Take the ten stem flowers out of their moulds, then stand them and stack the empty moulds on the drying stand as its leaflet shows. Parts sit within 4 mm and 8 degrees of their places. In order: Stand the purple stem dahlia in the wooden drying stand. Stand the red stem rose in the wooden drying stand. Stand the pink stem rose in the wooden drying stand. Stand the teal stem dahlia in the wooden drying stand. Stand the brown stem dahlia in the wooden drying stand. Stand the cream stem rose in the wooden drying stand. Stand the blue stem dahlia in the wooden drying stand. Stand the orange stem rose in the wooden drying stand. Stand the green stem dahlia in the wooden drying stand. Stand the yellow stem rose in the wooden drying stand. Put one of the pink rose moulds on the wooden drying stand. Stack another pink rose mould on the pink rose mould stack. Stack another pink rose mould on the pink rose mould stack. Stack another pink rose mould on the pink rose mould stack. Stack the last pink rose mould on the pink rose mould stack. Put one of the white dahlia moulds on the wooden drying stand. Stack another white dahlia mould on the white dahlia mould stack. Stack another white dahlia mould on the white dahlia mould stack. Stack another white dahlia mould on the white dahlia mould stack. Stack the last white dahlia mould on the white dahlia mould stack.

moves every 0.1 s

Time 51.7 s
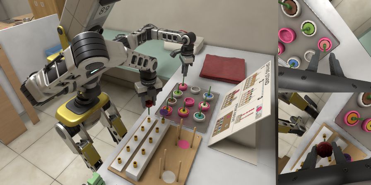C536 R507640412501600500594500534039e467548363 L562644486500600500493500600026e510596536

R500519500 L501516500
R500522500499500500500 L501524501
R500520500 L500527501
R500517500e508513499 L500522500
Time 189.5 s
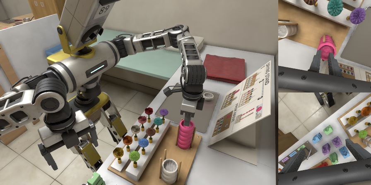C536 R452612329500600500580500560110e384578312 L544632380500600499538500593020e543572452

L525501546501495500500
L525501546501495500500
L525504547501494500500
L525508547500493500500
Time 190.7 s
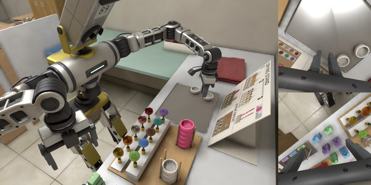C536 R452612329500600500580500560110e384578312 L579646439500600500508501600020e542582501

L524516544501493500500
L524516544500493499500e492504515
L522516542500493499500
L520514537500494500500
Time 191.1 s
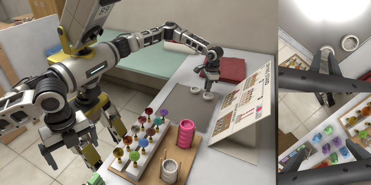C536 R452612329500600500580500560110e385578312 L588652456500600500498500600020e538585508

L513516525500496500500
L507516512500498499500
L502510504501499500500
hold
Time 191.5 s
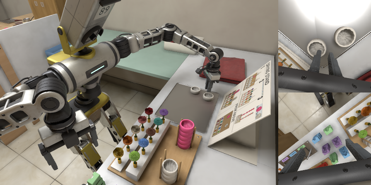C536 R452612329500600500580500560110e385578312 L594659466500600500493500600020e538587508

hold
hold
L500509500
L500517500
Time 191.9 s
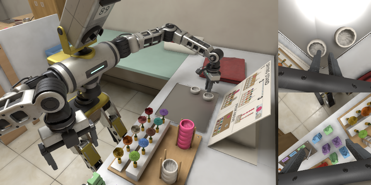C536 R452612329500600500580500560110e385578312 L594661466500600500493500600020e539587508

L500518500
L500514499
L500508499
hold
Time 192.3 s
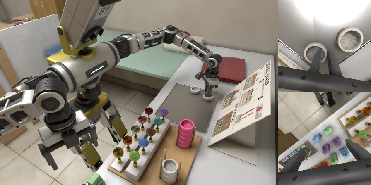C536 R452612329500600500580500560110e385578312 L594667465500600500493500600020e539589507

hold
L500500500500500499487
hold
hold
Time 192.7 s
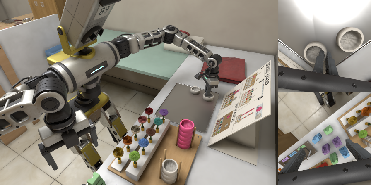C536 R452612329500600500580500560110e385578312 L594667465500600500493500600008e539589507

hold
L500499500500500500497
L500490500
L498480497
L492474486500502500500
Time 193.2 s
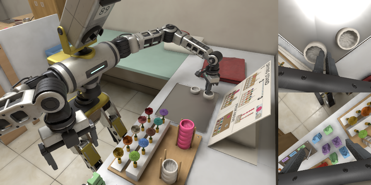C536 R452612329500600500580500560110e385578312 L593661464501600500493500600007e539588508

L486472475500504501500
L482473465500506500500
L479477458500507500500e506488488
L477479456500507500500
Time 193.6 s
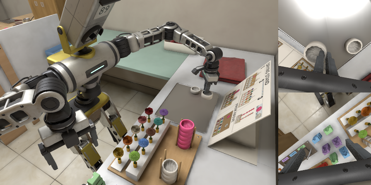C536 R452612329500600500580500560110e385578312 L584650448501600500503500600007e540584506

L476480456500507500500
L477480456500507501500
L477479457500508501500
L476479456499508500500e507485475
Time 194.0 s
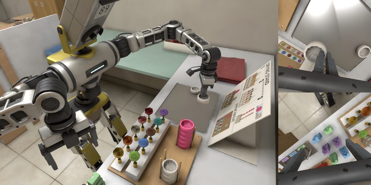C536 R452612329500600500580500560110e385578312 L573641429500600501514499599007e543579496

L477479456499507500500
L477479456500507500500
L477480457500507500500
L476483456500507501500
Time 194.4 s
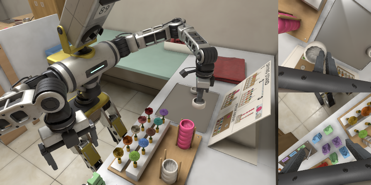C536 R452612329500600500580500560110e385578312 L562632410501600500525499597007e545573482

L476486455500507501500
L476491454500506500500
L475494453499506500500e497492458
L475498453499506500500e495494456
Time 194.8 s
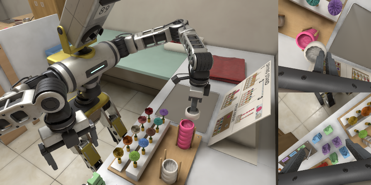C536 R452612329500600500580500560110e385578312 L550628390500600500534500594007e545570464

L475500453500505500500e493499455
L475501453500505500500e490501454
L475501453499505500500e486500454
L475501453499505500500
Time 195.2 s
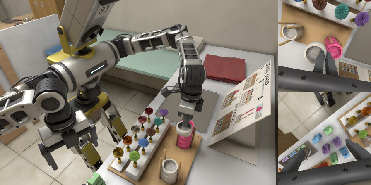C536 R452612329500600500580500560110e385578312 L538628369500600500541500591007e540569444

L476501453499505500500
L477500455499505500500
L478500460500505500500
L483500469500504499500
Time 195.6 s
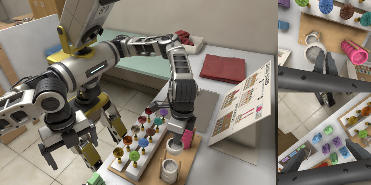C536 R452612329500600500580500560110e385578312 L528629351500600501548499588007e529572424

L489500479
L495500490499501500500
hold
hold
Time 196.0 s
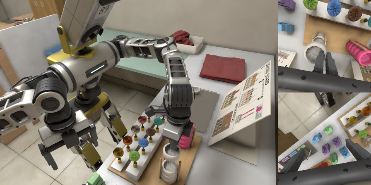C536 R452612329500600500580500560110e385578312 L525629347500600500549500587007e524574419

hold
hold
L500510500
L500521500
L500529501
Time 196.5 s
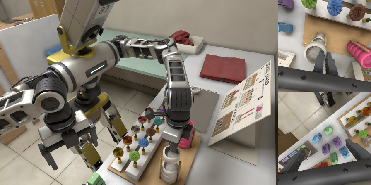C536 R452612329500600500580500560110e385578312 L525633347500600500549500587007e525576419

L500531501
L500526500
L499518500500500500513
L499509500
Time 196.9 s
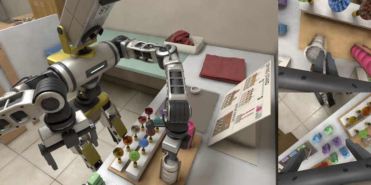C536 R452612329500600500580500560110e385578312 L525645347500600500549500587009e526581419

L500503500
hold
L500498500
L500490500
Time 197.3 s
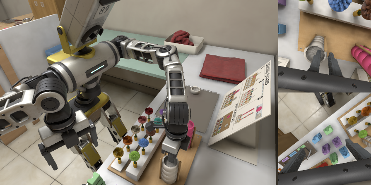C536 R452612329500600500580500560110e385578312 L525645347500600500549500587020e526582419

L501480501
L504471509500499500500
L507469520500498500500
L512479535500497500500
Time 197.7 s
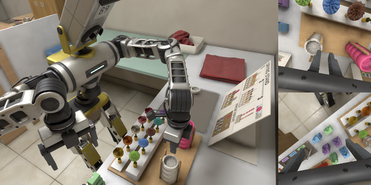C536 R452612329500600500580500560110e385578312 L527634351501600500548500588020e529575424

L516493545500496500500e526486544
L519500550500495501500e524489548
L519501551501495501500
L518500550501495500500
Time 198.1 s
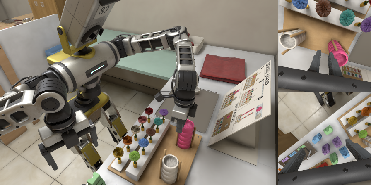C536 R452612329500600500580500560110e385578312 L536632372500600500542500591020e540570444

L518500550501495500500
L518500551500495500500
L518501551500495500500
L518503550501495500500
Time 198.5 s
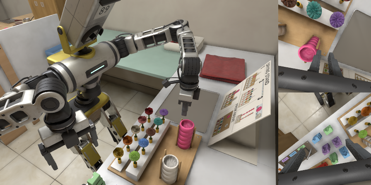C536 R452612329500600500580500560110e385578312 L544632394501600499535501594020e545571467

L518505550501495501500e499503547
L518508549500494501500
L518511549500493500500
L518513549501493500500
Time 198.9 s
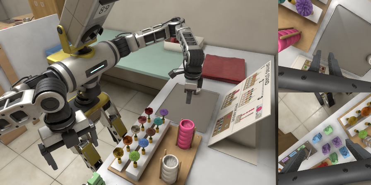C536 R452612329500600500580500560110e384578312 L553636416500600499526501597020e545574488

L518514548501493500500
L518515548501493500500
L517515548501493500500
L517514548500493500500
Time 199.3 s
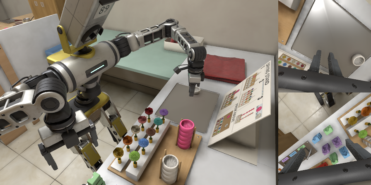C536 R452612329500600500580500560110e384578312 L561642437500600500515500599020e539580506

L518514548500493500500
L518515549501493500500
L518515549501493500500
L517514548500493500500
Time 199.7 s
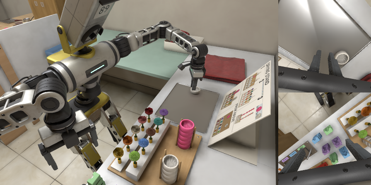C536 R452612329500600500580500560110e384578312 L570649459500600500504500600020e531587519

L517514547500493499500
L517514545500493499500
L515514541501494500500
L510515527501496500500
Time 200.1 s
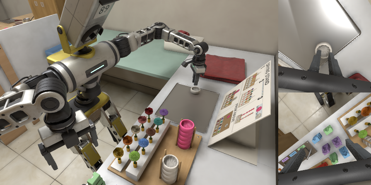C536 R452612329500600500580500560110e384578312 L578655479500600500494500600020e524590526

L505515513
L502509505
hold
hold
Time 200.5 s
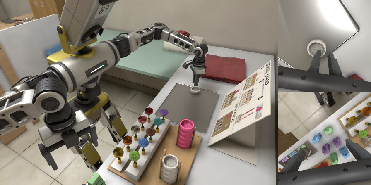C536 R452612329500600500580500560110e384578312 L579659482500600500493500600020e524591526

hold
L500509499
L500518500
L500519500
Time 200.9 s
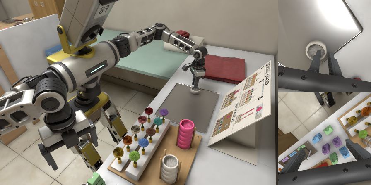C536 R452612329500600500580500560110e384578312 L579664482500600500493500600020e525591526

L500514500
L500507500
L500502500
hold
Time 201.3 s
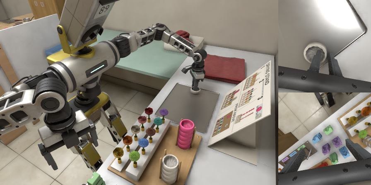C536 R452612329500600500580500560110e384578312 L579667482500600500493500600020e525591525

L500500500500499500486
hold
hold
hold
L500498500500500500497
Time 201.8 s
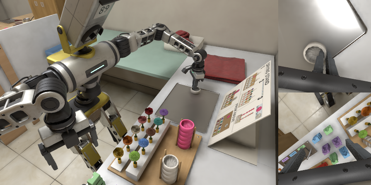C536 R452612329500600500580500560110e384578312 L579667482500600500492500600008e525591525

L500491500
L499482497499501500500
L495475486499502500500
L490472473500504500500
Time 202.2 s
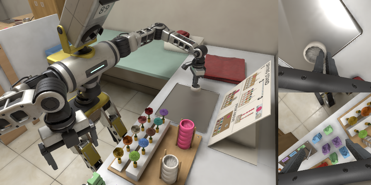C536 R452612329500600500580500560110e384578312 L577658478500600500494500600008e524591526

L487475462500506500500
Re500501500 L485480456500506500500e515489486
L484482454500506500500e517487482
L483481454500507500500e518487479
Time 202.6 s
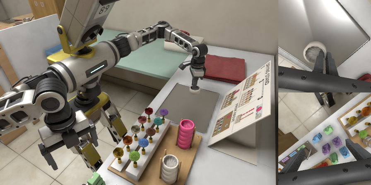C536 R452612329500600500580500560110e385578312 L570649459501600500504500600008e530587520

L483482454500507501500e518486477
L484481453500507500500
L483482453500507500500
L483482454499507500500
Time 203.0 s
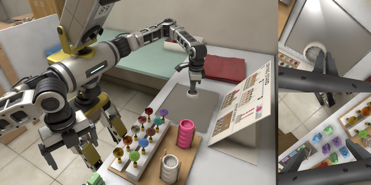C536 R452612329500600500580500560110e385578312 L563642441501600501513499599008e538580508

L483482454499507500500
L483482454500507501500
L484482454500506501500e511481461
L484482454499506500500e508481460
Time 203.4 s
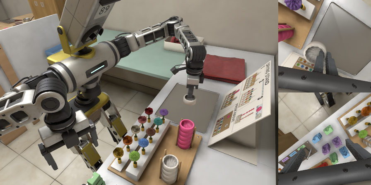C536 R452612329500600500580500560110e385578312 L554633418500600500525500597008e543573492

L483484453499506500500
L483488452500506500500
L483493451500506500500
L482496451499506500500
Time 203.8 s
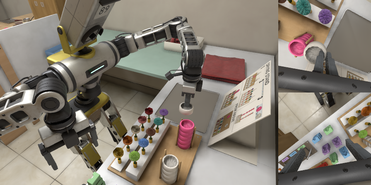C536 R452612329500600500580500560110e385578312 L546628397500600500534500594008e545569471

L482499451499505500500
L483501451500505500500
L483501451500505500500e489497451
L482501451499504500500e486499452
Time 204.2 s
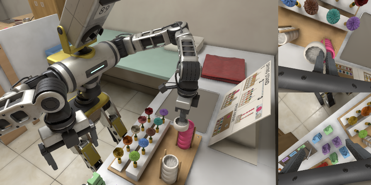C536 R452612329500600500580500560110e385578312 L537628375500600501541499591008e542568450

L482500451499504499500
L483501452499505500500
L484501454499505500500
L485500458500504500500
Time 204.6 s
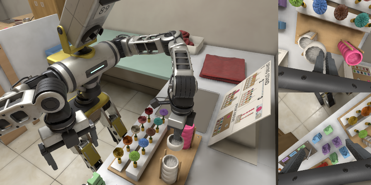C536 R452612329500600500580500560110e385578312 L529629355500600500547500588008e532571429

L488500468500503499500
L493500478499502499500
L497500490499501500500
hold
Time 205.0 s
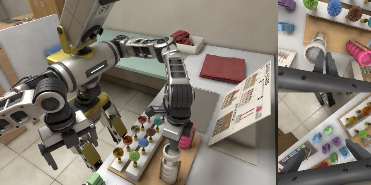C536 R452612329500600500580500560110e385578312 L525629347500600500549500587008e524573419

hold
hold
hold
L500506500
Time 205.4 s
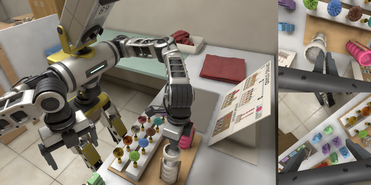C536 R452612329500600500580500560110e385578312 L525629347500600500549500587008e524573419

L500513501
L500518501
L500519500
L500516500
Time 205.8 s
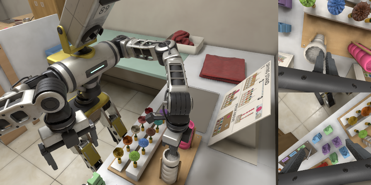C536 R452612329500600500580500560110e385578312 L525637347500600500549500587008e526577419

L500510500500500500512
L500505500
hold
hold
L500498500
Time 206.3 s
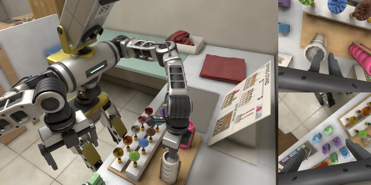C536 R452612329500600500580500560110e385578312 L526639347500600500549500587020e526578419

L500490500
L500481502
L501474512
L502471525500499500500
